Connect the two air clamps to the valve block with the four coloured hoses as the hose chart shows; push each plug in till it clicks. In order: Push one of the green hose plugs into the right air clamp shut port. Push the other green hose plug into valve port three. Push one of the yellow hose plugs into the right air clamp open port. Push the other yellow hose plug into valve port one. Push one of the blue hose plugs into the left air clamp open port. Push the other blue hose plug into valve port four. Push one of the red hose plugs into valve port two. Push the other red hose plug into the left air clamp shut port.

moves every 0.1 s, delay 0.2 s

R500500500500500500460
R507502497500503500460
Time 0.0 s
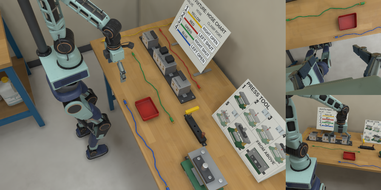C554 R470761480500600501548500412138e397656513

R518505492500508500460
R532509486500515500460
R542512481500521500460
R548514479500525500460
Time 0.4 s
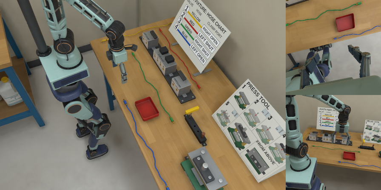C554 R476763477500600501540501408105e402656514

R548514478499528499460
R548513478499531499461
R548513479499532499500
R550514478499533499500
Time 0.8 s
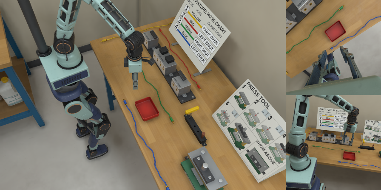C554 R497768468500600501501501400047e431662517

R549514479499533499500
R549513478499534499500
R549513478499533498500
R548516479499531498500
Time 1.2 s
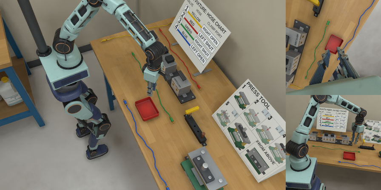C554 R518775458499600500452500412030e455675515

R546519479499529499500
R538529483500526499500
R526541489500524498500
R515548494499517498500
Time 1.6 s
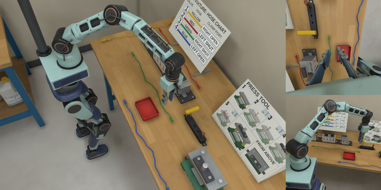C554 R539783449498600500418499443030e473695507

R506551497
R502544499e508518502
R500534500
R500520501500500499500
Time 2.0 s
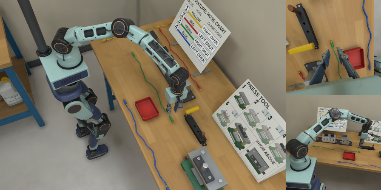C554 R544804447499600500408499460030e480710502

hold
hold
hold
R501502500
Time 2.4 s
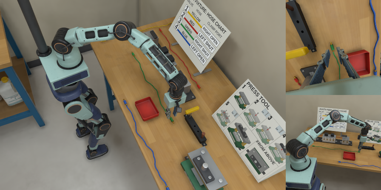C554 R544811447500600500408500460030e482714502

R502509501
R502516502
R502519502
R501519501
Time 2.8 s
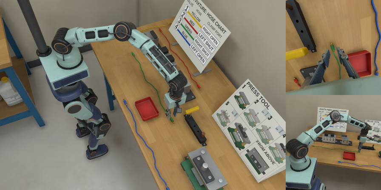C554 R545814447500600500408500460030e482715502

R501514500
R500510500
R500505500
hold
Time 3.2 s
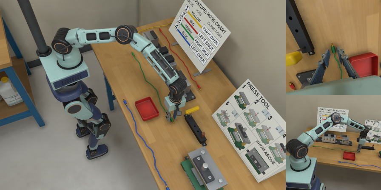C554 R545820448500600500408500460030e484719501

hold
hold
R500500500500500500470
hold
hold
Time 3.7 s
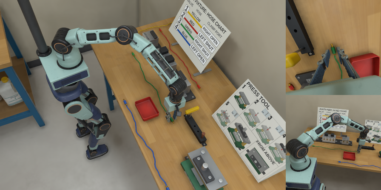C554 R545822448500600500408500460030e484720501

hold
hold
hold
R500493500
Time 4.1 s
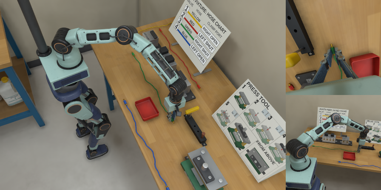C554 R545822448500600500408500460013e484720501

R500480500
R499465500
R499454500
R500448501500495500500
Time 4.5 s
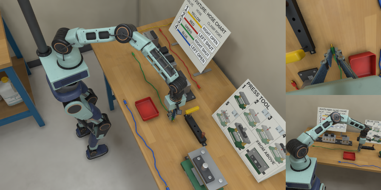C554 R545818448500600500408500460013e483717502

R500447501500486501500
R499449507500478501500e490478505
R496453518500473501500e488473513
R493465533500469501500e485469522
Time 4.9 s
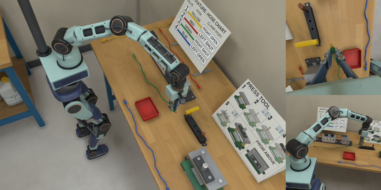C554 R545793448500600500415500447013e479707503

R490483545500466501500e483470528
R489495551500465501500e481472530
R488499552500465501500e481475527
R489505552501464501500e482479524
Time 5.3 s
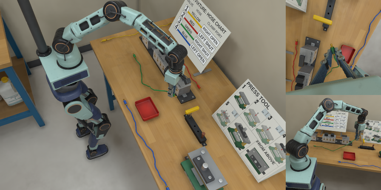C554 R542781464501600499450500413013e472693512

R490513551501465501500
R494525544500467501500
R498537534500469501500
R502546523501473501500
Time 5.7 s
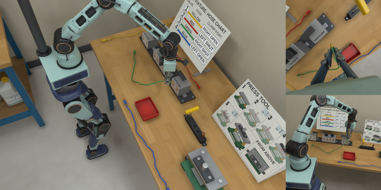C554 R537785486501600500502500400013e464683523

R504548511501479500500
R506541505500487500500
R507529504500494499500
R506515503
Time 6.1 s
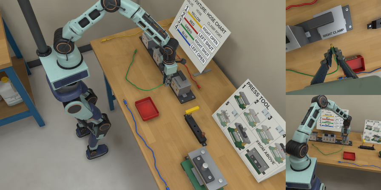C554 R538802495500600500536500407013e468688524

R503505501
hold
hold
hold
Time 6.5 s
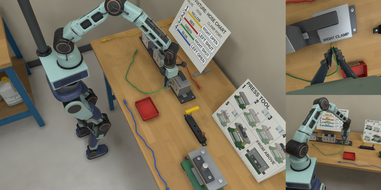C554 R540810496501600500541499409013e472692524

R503499501
R506499503
R506500503
R504500502
R503500502
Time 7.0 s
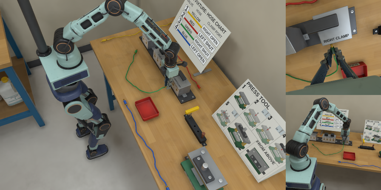C554 R541810497501600500541499409013e472693524

R504500502
R506500502
R508500503
R509499504
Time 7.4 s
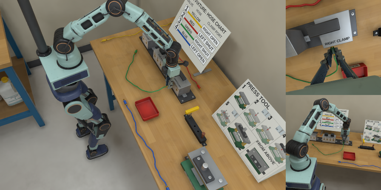C554 R543810497500600500541500409013e473694524

R511499504
R511499504
R513499505
hold
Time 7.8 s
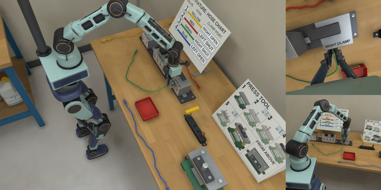C554 R544810498499600499541500409013e474696525

R509499503
R502499500
R497499498
R496499498
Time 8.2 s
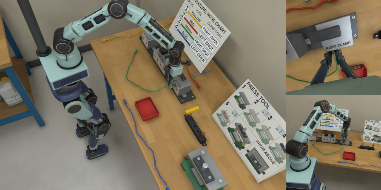C554 R546810499498600499541500409013e475697525

hold
hold
R499499499500500501517
R500499500
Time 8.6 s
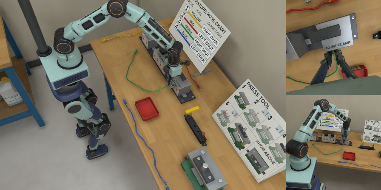C554 R545810499501600500541499409013e474695524

R501499500
hold
hold
hold
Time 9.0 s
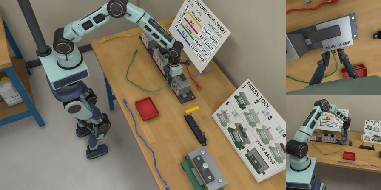C554 R546810498500600500541500409030e474696524

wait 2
R496487499
R490475501
R481473515500497500500
R473481531500494500500e475473519
R471489542500491500500
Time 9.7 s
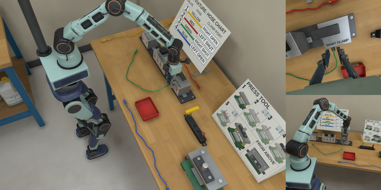C554 R544805498501600500541500409030e471692525

R471496546500489501500
R472500546500487501500
R472500546500486501500
R471500547500486501500
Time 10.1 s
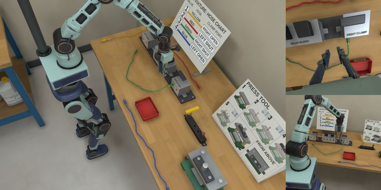C554 R533799513501600500550499414030e460681533

R471500547500486501500
R472500546500486501500
R472500547500485501500
R472500546501486501500
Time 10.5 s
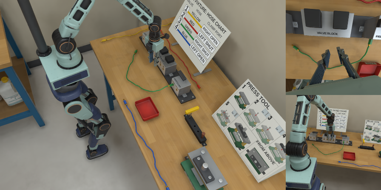C554 R520799533501600500567499426030e450674539

R471500547501486500500e481494514
R471501547500486500500
R472504546500487501500
R474513543500488501500
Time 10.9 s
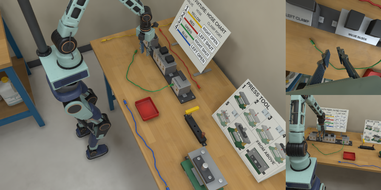C554 R506799557501600500584499445030e441671545

R478521535500490500500
R486526523501493500500
R494524511501495501500
R499514503
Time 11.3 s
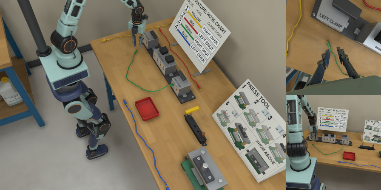C554 R496803573500600499592499460030e438672552

hold
R499500499
hold
R500501500
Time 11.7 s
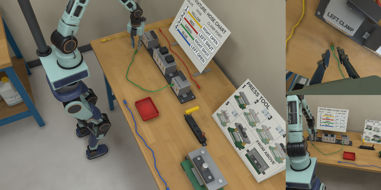C554 R493811578500600500594500465030e441675555

R499508499
R497516498500499499500
R496519498
R497518499501499500500
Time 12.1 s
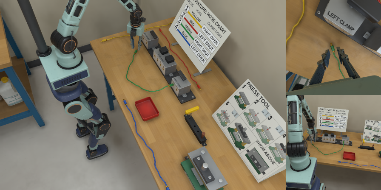C554 R493812578500600500594500465030e442675555

R499515500
R500510500500500500500
R500505500
hold
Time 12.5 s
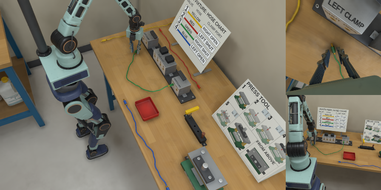C554 R491821577500600501594500467030e445678557

hold
R500500500500500500470
hold
hold
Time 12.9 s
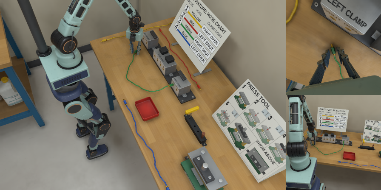C554 R491822577500600500594500467030e446679557

hold
hold
hold
R500498500
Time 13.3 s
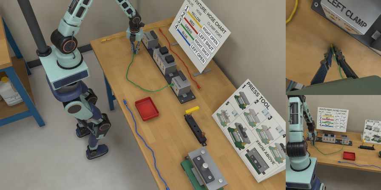C554 R491822577500600500594500467013e446679557

R500489500
R501478499500501500500
R503466494500507500500
R507460487500513500500
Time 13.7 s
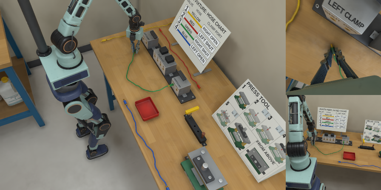C554 R491818577501600500594500466013e445678557

R514465477500517501500
R520475468500520501500
R524487462499521501500e504499492
R525495459499522500500e509503495
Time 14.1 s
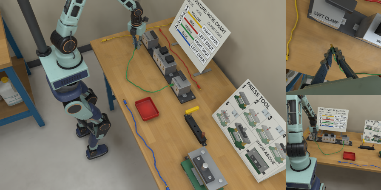C554 R496803570500600501585500448013e438671550

R526499458500522500500e514505494
R526501458500521500500e516506493
R526503460499520499500
R526507462499518499500
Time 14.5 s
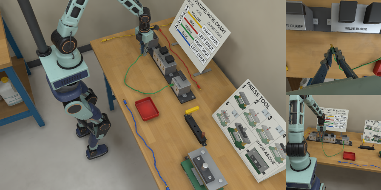C554 R506801554500600501566501425013e442671546

R525514469500513500500
R524521478500509500500
R518519492
R512513502
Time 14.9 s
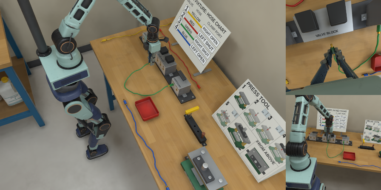C554 R517804537499600501544501410013e452677543

R506506503
R501502501500501499500
hold
R500500501500500500500
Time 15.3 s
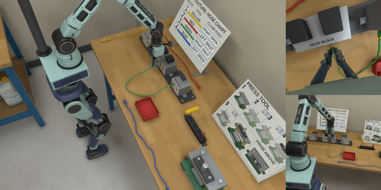C554 R523810536500600500541500409013e458682544

R500500501
R500500500
hold
R501500500
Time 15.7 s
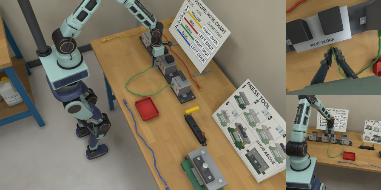C554 R523810536500600500540500408013e458682544

R502500502
R503500503
R503500502
R503500501
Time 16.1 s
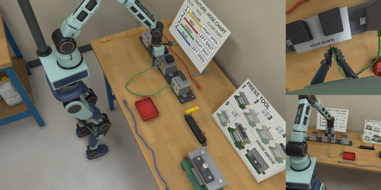C554 R523810536500600500540500408013e458682544

R504500501
R505500502
R506500503
R508500504
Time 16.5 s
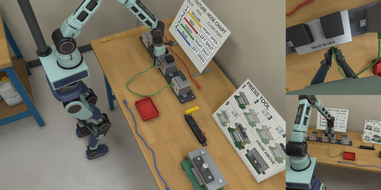C554 R525810537500600500540500408013e459683544

R510500504
R510500505
R512500505
R512500505
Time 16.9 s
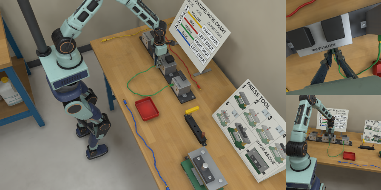C554 R527810538499600500540500408013e460685545

R512500505
R505500503
R499500500
R496500498
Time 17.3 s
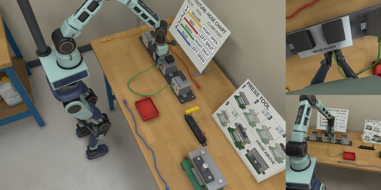C554 R528810538498600500540500408013e461686545

hold
hold
R498499500500500501517
R500499500
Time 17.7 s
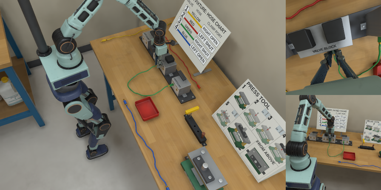C554 R528811538501600500540500408013e460684544

R501499500
R501500500
hold
hold
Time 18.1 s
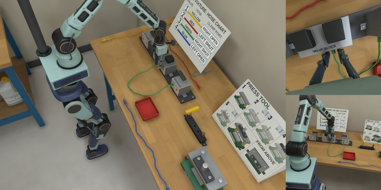C554 R528810538500600500540500408030e460685544

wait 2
R497488499
R492475500500498500500
R481469507500490500500
R469473517500480500500
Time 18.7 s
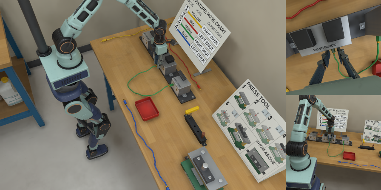C554 R527807538500600500540500409030e459683544

R462483526500472500500
R458493532499467501500
R460498533499464501500e475486502
R462499531500463501500e478489501
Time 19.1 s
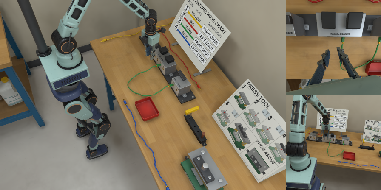C554 R513797546501600501569500427030e446672542

R463500530500463501500
R464500529500463501500
R464500529500463501500
R466500528500463501500
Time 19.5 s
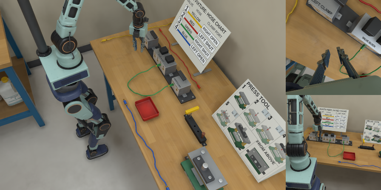C554 R495797560501600500597499476030e435667542

R467500527500463501500
R467500527500464501500
R466500527500464501500
R466500527500463501500
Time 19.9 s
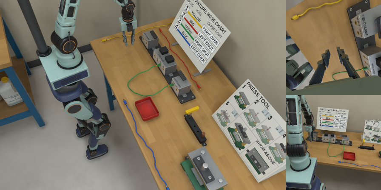C554 R480797573500600500594500533030e428664541

R466500527500463501500
R465500529501463501500
R465500529501464501500
R464501529500463501500
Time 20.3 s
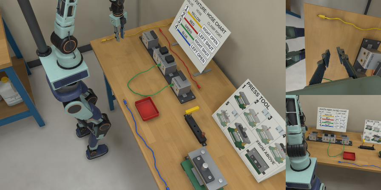C554 R465797585500600499561501579030e424663542

R462503531500463500500
R462507531500464500500
R464518528500466501500
R472528523501470501500e508512527
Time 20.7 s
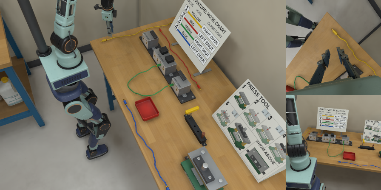C554 R448798598501600499508501600030e422663545

R483530514501477501500e509513525
R492525506501484501500
R498514501501492501500
R500504500501498500500
